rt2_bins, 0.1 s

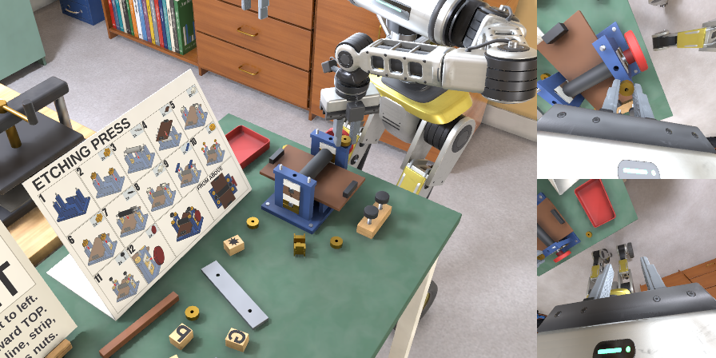R 323 -209 1142, 0 1 -100, -1 -100 -1, 48. L 342 110 970, 0 0 -100, -89 46 0, 23. Base. Camera 1111 743 1761, -48 -55 -68, -75 66 0

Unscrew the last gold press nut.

0 128 128 128 128 128 128 143 128 128 128 128 128 140 255 128 128 128
